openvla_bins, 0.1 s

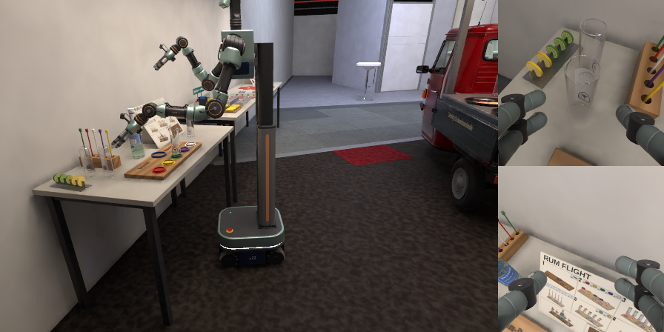R -609 -651 1977, -72 69 5, -27 -36 89, 64, tips 0 -41 145, 12 40 147, -12 40 147. L -661 -123 1510, -74 66 13, -16 -37 91, 66, tips 0 42 145, 12 -41 146, -12 -40 146. Base. Camera 1430, -2 -93 -38

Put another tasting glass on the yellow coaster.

128 128 128 128 128 128 132 128 128 128 128 128 128 128 128 128 119 136 129 128 128 128 133 128 128 128 128 128 128 128 128 128 128 128 128
